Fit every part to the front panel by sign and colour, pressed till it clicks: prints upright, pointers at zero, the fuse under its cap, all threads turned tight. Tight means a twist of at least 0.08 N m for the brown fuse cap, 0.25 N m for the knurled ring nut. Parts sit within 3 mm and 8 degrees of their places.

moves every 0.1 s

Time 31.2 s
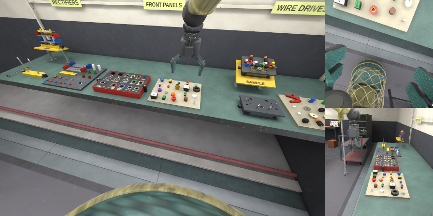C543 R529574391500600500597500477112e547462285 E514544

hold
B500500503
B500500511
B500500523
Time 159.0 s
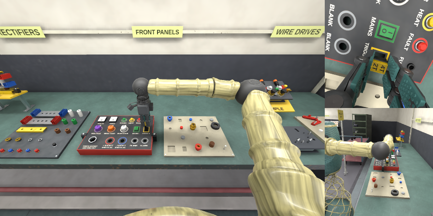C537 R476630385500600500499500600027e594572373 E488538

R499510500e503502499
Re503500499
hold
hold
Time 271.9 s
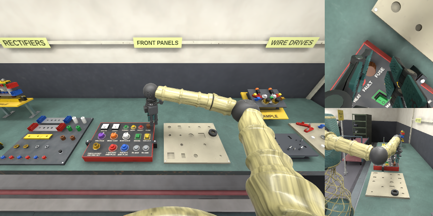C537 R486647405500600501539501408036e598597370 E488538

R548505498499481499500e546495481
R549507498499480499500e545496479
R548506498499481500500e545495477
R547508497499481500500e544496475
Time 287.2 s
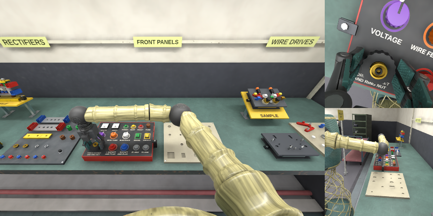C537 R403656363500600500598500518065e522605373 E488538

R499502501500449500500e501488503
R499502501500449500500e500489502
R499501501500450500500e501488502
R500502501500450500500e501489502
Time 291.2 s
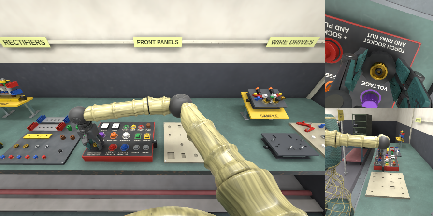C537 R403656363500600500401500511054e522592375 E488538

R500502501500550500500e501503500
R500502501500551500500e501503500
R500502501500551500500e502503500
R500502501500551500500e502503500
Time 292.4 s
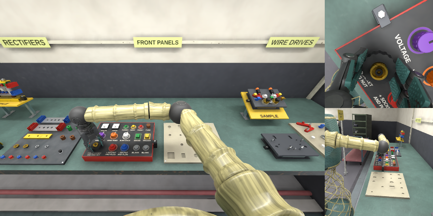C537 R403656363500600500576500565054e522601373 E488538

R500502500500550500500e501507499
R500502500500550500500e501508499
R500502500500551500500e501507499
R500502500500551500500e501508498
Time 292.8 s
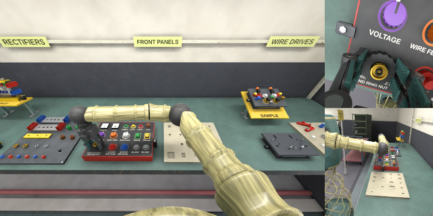C537 R403655363500600500600500493054e522605373 E488538

R500502500500551500500e501509498
R500502500500551500500e500510498
R500502500500550500500e500510498
R500502500500550500500e500510497
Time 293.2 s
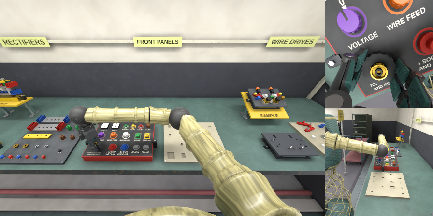C537 R403656363500600500567500425054e522609371 E488538

R500502500500547500500e500511497
R500502500500529500500
R500502500500510500500
hold
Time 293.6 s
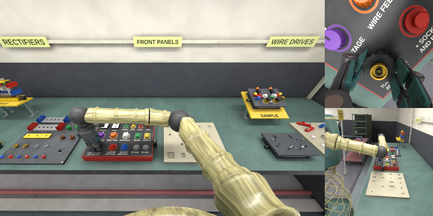C537 R403655363500600500536500407054e522613371 E488538

hold
R500502500500500500510
hold
hold
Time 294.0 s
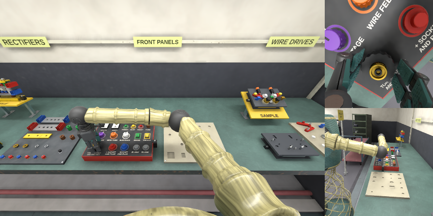C537 R403656363500600500535500406064e522613371 E488538

hold
R499502501500496500500
R499502501500478500500e501493502
R500501501500459500500e502489503
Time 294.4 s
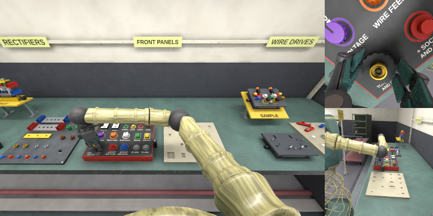C537 R403656363500600500556500417064e522612371 E488538

R500501501500451500500e502486504
R499501501500449500500e501486504
R499502501499449500500e501487503
R500502501499450500500e501487503
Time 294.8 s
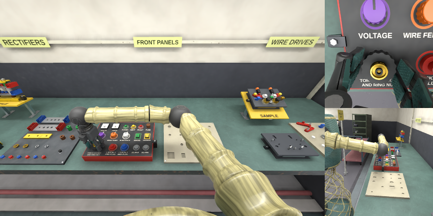C537 R403656363500600500598500480064e522607372 E488538

R500501501500450500500e501487503
R500502501500449500500e501488503
R500501502500449500500e501488503
R500501501500449500500e501489503
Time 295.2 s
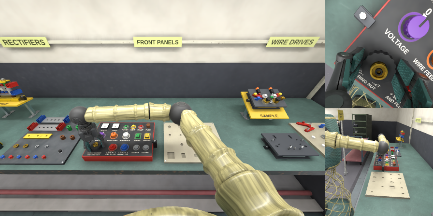C537 R403656363500600500584500554064e523602373 E488538

R499501501500449500500e500489502
R499502501500450500500e500489502
R499501501500450500500e500489502
R500502501500449500500e501490502
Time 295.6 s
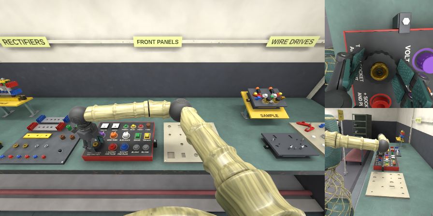C537 R403655363500600500522500598064e522598374 E488538

R500501501500449500500e501490501
R500502501500449500500e500491501
R499502501500450500500e500490502
R500502501500450500500e500491502
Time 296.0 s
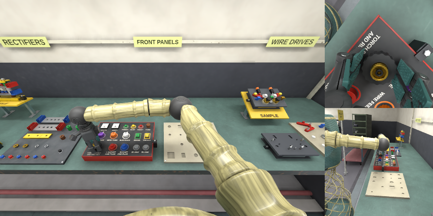C537 R403655363500600500447500585064e522595374 E488538

R500500501500449500500e501491501
R500501501500449500500e500491501
R499503501500450500500e500492501
R499503501500450500500e500493501
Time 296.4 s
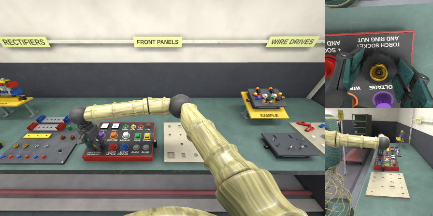C537 R403656363500600500403500524064e522593375 E488538

R500501501500449500500e501491501
R500501500500449500500e501492501
R499501501500449500500e500492501
R499502501500449500500e500493501
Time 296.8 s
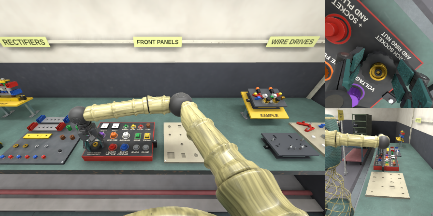C537 R403655363500600500415500448064e522590375 E488538

R500501501500450500500e501493501
R500501501500450500500e501493501
R500502501500449500500e500493500
R500502501500453499500e500493500
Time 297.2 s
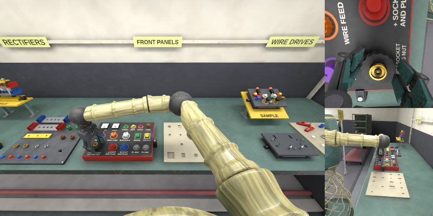C537 R403657363500600500475500403064e522590375 E488538

R499502502500471500500
R499503501
R500500502500499500500
hold
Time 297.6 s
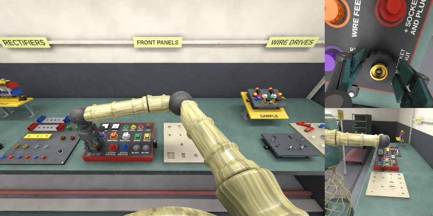C537 R403656363500600500491500400064e522589375 E488538

R499501500500500500460
R499502501499500500460
R500502501499500500460
R500502500500500500490
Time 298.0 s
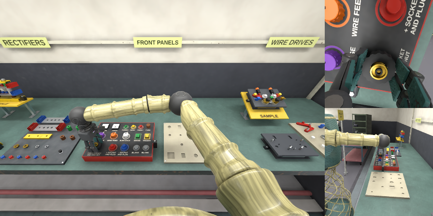C537 R403656363500600500491500400053e522588375 E488538

R500502500500504500490
R500502500500522500490e501501500
R500502500500541500500e501503500
R500502500500549500500e501501500
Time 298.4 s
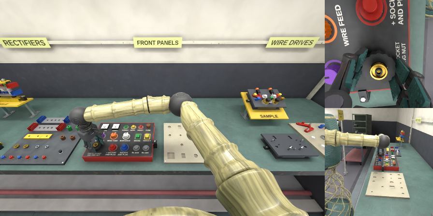C537 R403657363500600500452500413053e522590375 E488538

R500502500500551500500e501501500
R500502500500551500500e501501501
R500502500500551500500e501502501
R500502500500551500500e502503500
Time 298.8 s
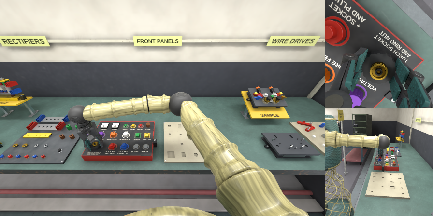C537 R403655363500600500404500471053e522590375 E488538

R500502500500551500500e502502500
R500502500500551500500e502502500
R500502500500551500500e502502500
R500502500500551500500e502502500
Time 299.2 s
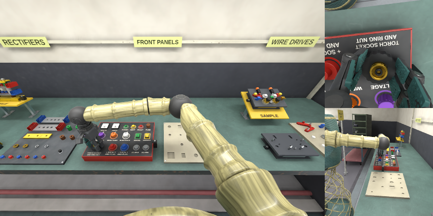C537 R403656363501600500412500547053e522593374 E488538

R500502500500551500500e502504500
R500502500500550500500e502504500
R500503500500550500500e502504500
R500503500500551500500e502504500
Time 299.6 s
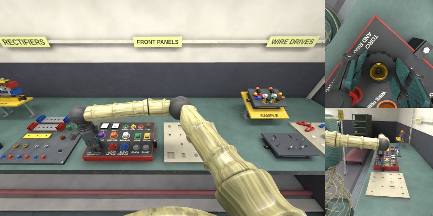C537 R403655363501600500470500595053e522595374 E488538

R500503500500551500500e502505500
R500502500500551500500e503505500
R500502500500551500500e502506499
R500502500500551500500e502506499
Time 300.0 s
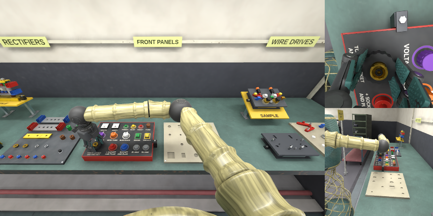C537 R403656363500600499546500589053e522599374 E488538

R500502500500551500500e502506499
R500503500500550500500e502506499
R500503500500550500500e501507499
R500503500500551500500e501508499
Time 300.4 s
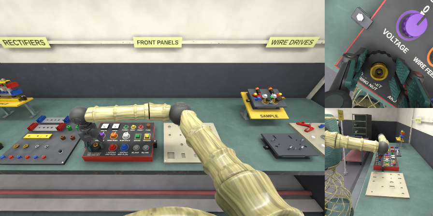C537 R403656363500600499595500532053e522603373 E488538

R500503500500551500500e501509499
R500503500500551500500e501509498
R500503500500551500500e500509498
R500503500500551500500e500510498
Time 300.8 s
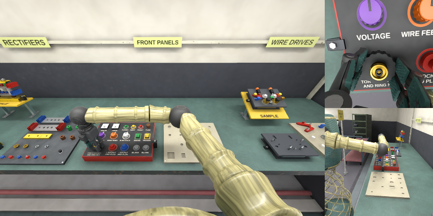C537 R403656363500600500590500456053e522607372 E488538

R500503500500551500500e500511498
R500503500500550500500e500511497
R500503500500547500500e499511497
R500503500500529500500
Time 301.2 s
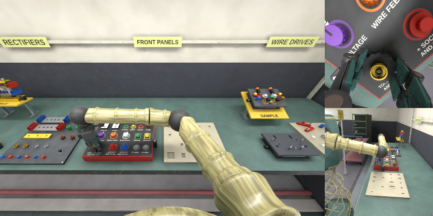C537 R403656363500600500539500408053e522612371 E488538

R500503500500510500500
hold
hold
R500503500500500500511
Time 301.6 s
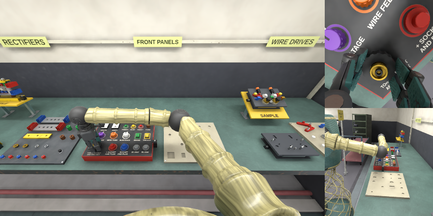C537 R403656363500600500536500407053e522612371 E488538

hold
hold
hold
R500501501500496500500
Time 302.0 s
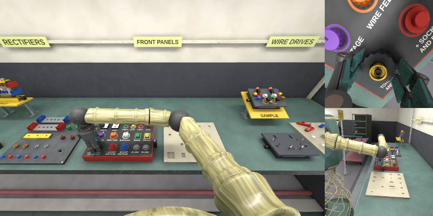C537 R403656363500600500536500407064e522612371 E488538

R500501501500478500500e501493502
R499501501500459500500e501489503
R499502502500450500500e501486503
R500502502500449500500e501486504
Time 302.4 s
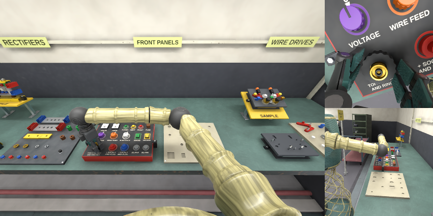C537 R403657363500600500583500445064e522610372 E488538

R500502501500449500500e501487504
R500501501500449499500e500488503
R499500501500449500500e500486503
R499502500499448500500e501488503
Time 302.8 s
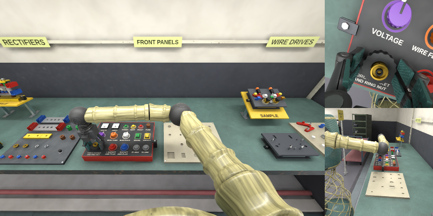C537 R403656363500600500598500520064e522604373 E488538

R500502501500449500500e501488502
R500502501500449500500e501488502
R500501501500449500500e501489502
R500502501500449500500e500491502
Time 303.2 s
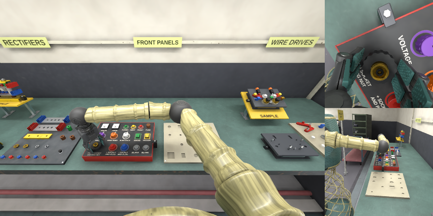C537 R403657363500600500555500583064e523601374 E488538

R500501502500449500500e500489502
R500502501500449500500e500490502
R499501501500449500500e500490502
R499502501500449500500e500490501
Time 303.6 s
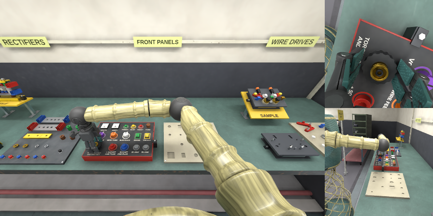C537 R403656363500600500480500598064e522597374 E488538

R500501501500449500500e500490501
R500501501500449500500e500491501
R500502501500449500500e500492501
R499501501500452500500e500491501
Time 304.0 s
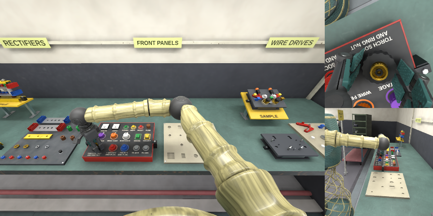C537 R403657363500600500417500556064e522595374 E488538

R499502501500470500500
R500502501
R500502501500499500500
hold
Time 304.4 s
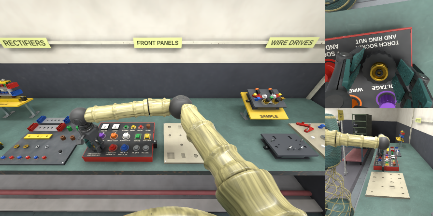C537 R403657363500600500409500541064e522594374 E488538

R499502501500500500460
R499502501500500500460
R500502501500500500460
R500502501500500500460
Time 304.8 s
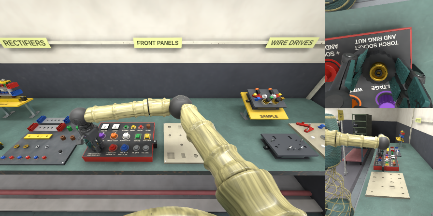C537 R403658363500600500409500541053e522594374 E488538

R500502501500504500490
R500502501500521500490e501500500
R500502501499539500490e501503500
R500502501499547500500e501503500
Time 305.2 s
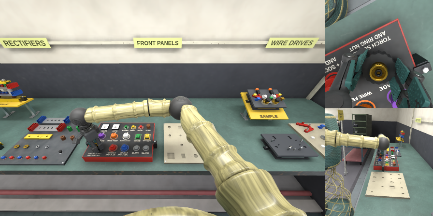C537 R403658363500600500432500573053e522595374 E488538

R500502501500548500500e501504500
R500502500500548500500e501504500
R500502500499549500500e501504500
R500502500499549500500e501505499
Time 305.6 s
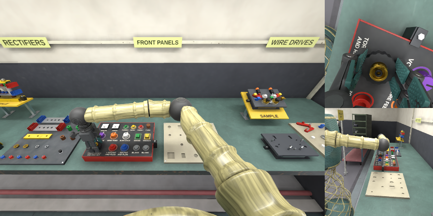C537 R403657363500600500500500600053e522597374 E488538

R500502500499548500500e501506499
R500502500499548500500e502506499
R500502500499548500500e502507499
R500502500499548500500e502507499
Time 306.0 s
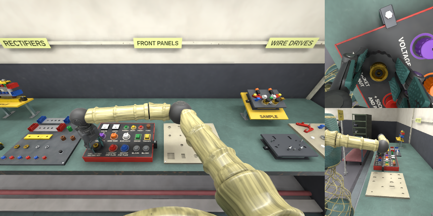C537 R403658363500600500567500574053e522601373 E488538

R500502500499548500500e502507499
R500502500500549500500e502508499
R500502500500549501500e502509499
R500502500500548501500e502509499
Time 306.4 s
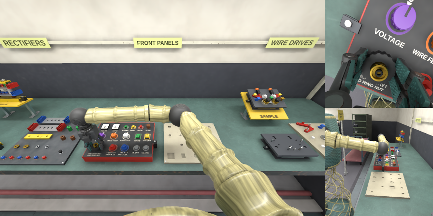C537 R403658363500600500600499510053e522605373 E488538

R500502500499548501500e502509499
R500502500499548501500e502509498
R500502500500548501500e501510498
R500502500500548500500e501511498
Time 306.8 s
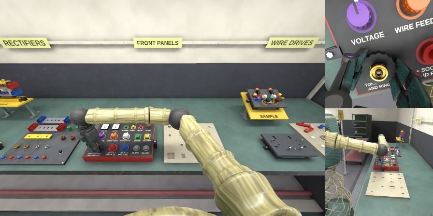C537 R403657363500600500580499440053e522609372 E488538

R500502500500545500500e501511497
R500502500500528500500
R500502500500511500500
hold
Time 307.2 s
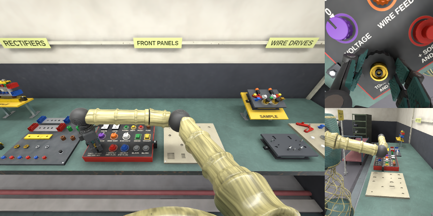C537 R403658363500600500557500418052e522613371 E488538

hold
R500502501500502500513
hold
hold
hold
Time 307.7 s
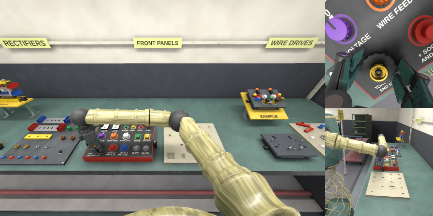C537 R403658363500600500556500417065e522613371 E488538

hold
hold
R500494500
R500485500e500491503
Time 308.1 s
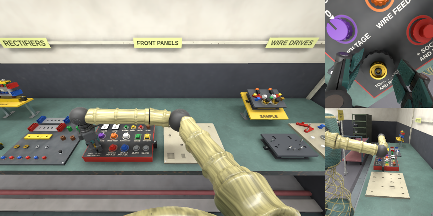C537 R403656363500600500555500417065e522612371 E488538

R503475498e502488504
R508469494
R513467491e511467510
R515469489e514462510
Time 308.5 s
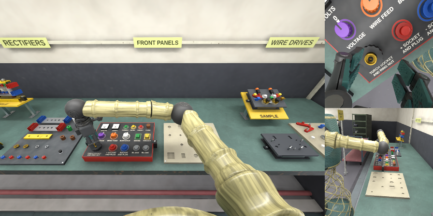C537 R407641359500600501555501417065e525603374 E488538

R517470488e515457510
R517472487e515461508
R518472487e515466506
R517472487
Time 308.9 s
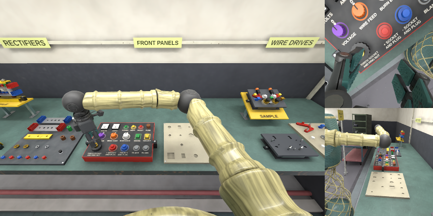C537 R415628353500600501555501417065e531587377 E488538

R514480490
R509488494
R504496497e505480502
hold
